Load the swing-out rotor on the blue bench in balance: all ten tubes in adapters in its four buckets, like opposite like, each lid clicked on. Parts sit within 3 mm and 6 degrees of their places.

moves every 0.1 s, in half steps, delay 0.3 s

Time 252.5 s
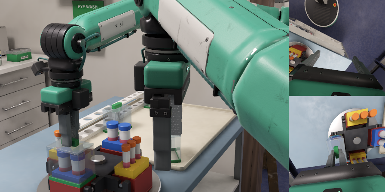C516 R459581449499600499546502589013e515513524 L508556382500600500481500402110e541525299

hold
hold
hold
hold
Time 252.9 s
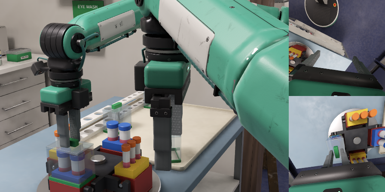C516 R459581449499600499546501589024e515513524 L509556382500600500481500402110e541525299

R504470509500498500500
R505446521500494500500
R509452555500482500500
R515482589500468500500
R516502609500462500500e524500589
R515510612500462500503
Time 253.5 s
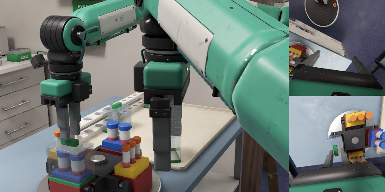C516 R459574452498600499543501590024e516510528 L509556382500600500481500402110e540525299

R516512607500462500500
R516514607501462498500
R516512607501462498500
R516514609500462500500
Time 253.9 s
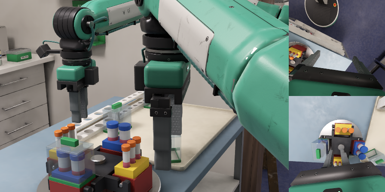C516 R462575474498600499518501598027e522510548 L509556382500600500481500402110e541526299

R516514609500462500500
R516514609502462500500
R516512607502462500500e543510560
R516512607500462500500
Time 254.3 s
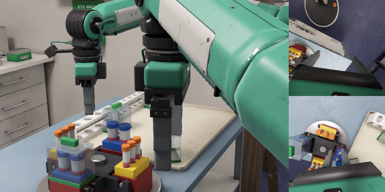C516 R465578496499600499490501600027e531514565 L509556382500600500481500402110e541526298

R516512609500464500500
R516514609501464498500
R516514609502462500500
R516514607500462500500
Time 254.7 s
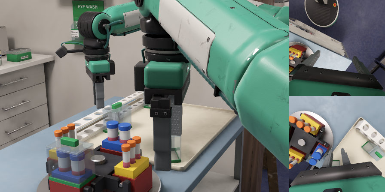C516 R468581518499600499463501593027e541517578 L509556382500600500481500402110e541526298

R516514607500462500500
R516512607500462500500e543512535
R516512607502462500500e542510531
R515512603502464500500e537512526
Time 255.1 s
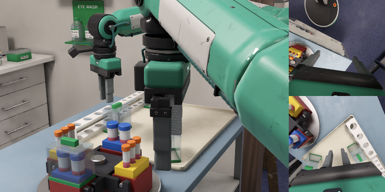C516 R470584541500600499440500580027e552521588 L509556382500600500481500402110e541526298

R513518579500472500500
R508520551500480500500
R504516526
R502506510
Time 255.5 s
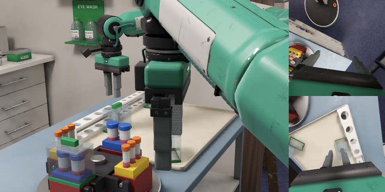C516 R473588562500600500421500561027e561523595 L509556382500600500481500402110e541526298

R502500501
R504498499500500500500
hold
hold
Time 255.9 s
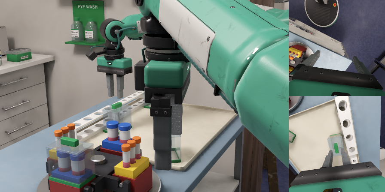C516 R473590567500600500417500556027e562525595 L509556382500600500481500402110e541526298

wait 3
R500498498
hold
R501498498
hold
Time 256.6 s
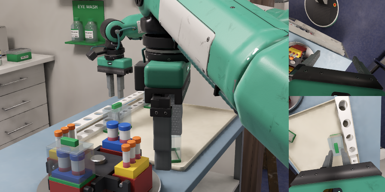C516 R474590567500600500417500556027e562525595 L509556382500600500481500402110e541526298

hold
R504518499500498500500
R506536499
R506540499
R502530501
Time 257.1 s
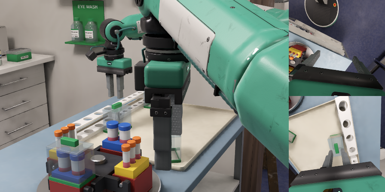C516 R473591567500600500417500556027e561525595 L509556382500600500481500402110e541526298

R502518500
hold
hold
R502498500500500500473
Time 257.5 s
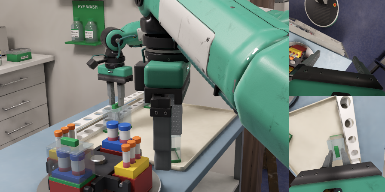C516 R474599567500600500417500555027e561528595 L509556382500600500481500402110e541526298

R502498501
hold
hold
hold
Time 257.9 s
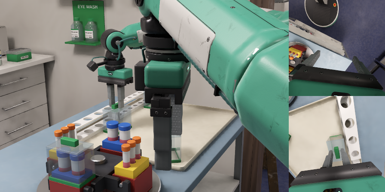C516 R474599567500600500417500555013e561528595 L509556382500600500481500402110e541526298

R502498500
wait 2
R502464500
R502430500
R502398493500500502500e503460497
R506390484e501454494
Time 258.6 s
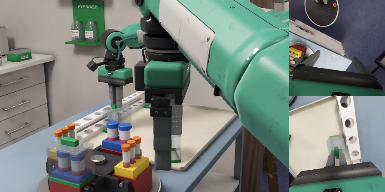C516 R474597567500600500417500555013e561527595 L509556382500600500481500402110e541526298

R508390463e495452489
R512404439500498500500
R515422416
R517442401500498498500
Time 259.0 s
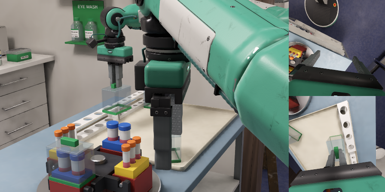C516 R475576563499600500417499555013e562518595 L509556382500600500481500402110e541526298

R519460391500496498500
R520474386500496500500
R520482386e461478466
R522488386500498500500e458476461
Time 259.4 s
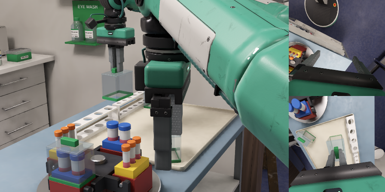C516 R478563544500600500416500554013e558512590 L509556382500600500481500402110e541526298

R521490384498496500500e454478455
R521490384498496500500
R520488386500496500500
R521490384
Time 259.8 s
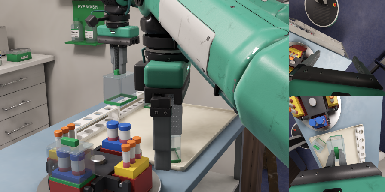C516 R482560520500600500415500552013e550507583 L509556382500600500481500402110e541526298

R521490384498498500500
R522490386498496500500e451480432
R522488386e454478427
R522490386500496500500e454480421
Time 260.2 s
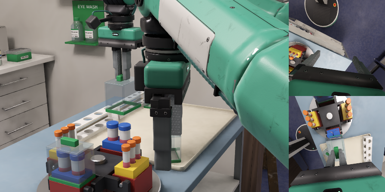C516 R486559495500600501414500550013e539504571 L509556382500600500481500402110e541526298

R522492386
R519496392498498500500
R516512420499498502500
R513528452
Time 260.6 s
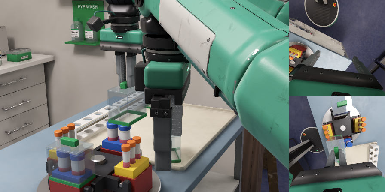C516 R490557471500600501412500548013e530499554 L509556382500600500481500402110e541526298

R507524480
R505510495
hold
hold
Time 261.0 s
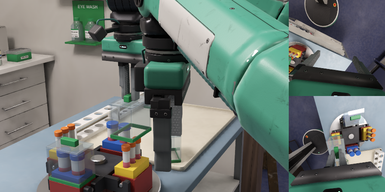C516 R492561459499600500412499547013e525500545 L509556382500600500481500402110e540526299

R502498500
hold
hold
R503498503
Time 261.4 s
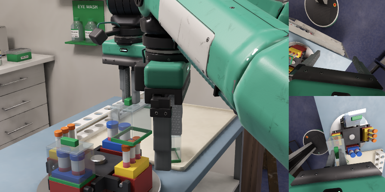C516 R492561458499600500412499547013e525500545 L509556382500600500481500402110e541526299

hold
hold
hold
hold
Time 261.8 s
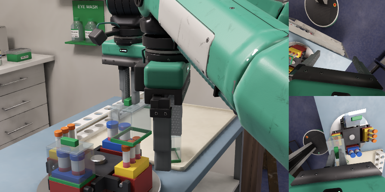C516 R492562459499600500412499547013e525500545 L509556382500600500481500402110e541526299

R503498503
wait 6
R501502504500498498500
R499506504497496497500
R499512502
R500514502
